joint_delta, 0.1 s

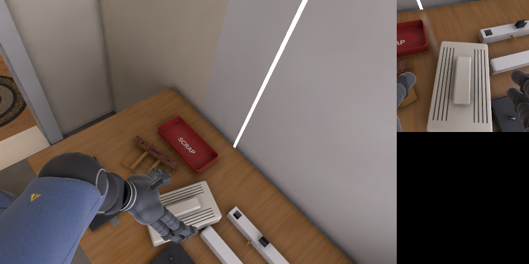R joints 121 50 -125 127 -54 -27 -116, 776 -245 110, 63 7 -77, 11 -99 -1, 142, tips 0 -83 177, 15 82 178, -15 81 178. Torso joints 459. Base. Camera 655 -484 784, 29 52 -80, 94 -29 15

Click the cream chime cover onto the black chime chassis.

R495499500495504498496499t500503500i500497500m500498500 B500500500
